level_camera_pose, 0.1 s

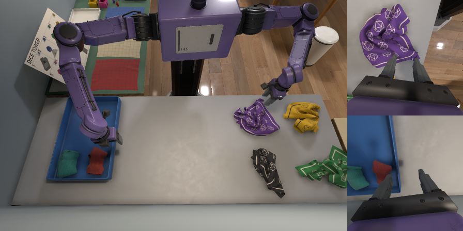R -293 816 242, 1 100 0, 99 0 12, 70. L 485 860 489, -9 100 -1, 5 1 100, 45. Base. Camera 1757, -1 91 42, 100 1 0
R427704310501600500599500512070 L621715372491600499505501600045 B500500500

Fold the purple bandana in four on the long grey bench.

L625721381495600500505501600042
